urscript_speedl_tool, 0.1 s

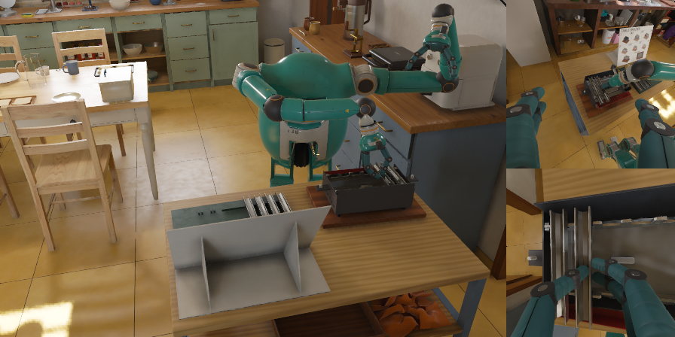R 414 817 1338, 25 93 -26, -96 20 -19, 3, tips 0 -11 145, 12 9 146, -12 9 146. L 599 510 1509, -31 65 -70, -95 -12 30, 126, tips 0 75 145, 12 -74 147, -12 -74 147. Base. Camera 940, -1 51 86, 100 3 0

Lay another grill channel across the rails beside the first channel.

speedl(in_tool([0.021, -0.014, -0.065, 0.00, 0.00, 0.00]), a=5) # right
rq_move(249) # right
set_thumb([0.000, 0.000, 0.000]) # right
set_index([0.000, 0.000, 0.000]) # right
set_middle([0.000, 0.000, 0.000]) # right
speedl(in_tool([0.000, 0.000, 0.000, 0.00, 0.00, 0.00]), a=5) # left
rq_move(0) # left
set_thumb([0.000, 0.000, 0.000]) # left
set_index([0.000, 0.000, 0.000]) # left
set_middle([0.000, 0.000, 0.000]) # left
set_base([0.000, 0.000, 0.00])
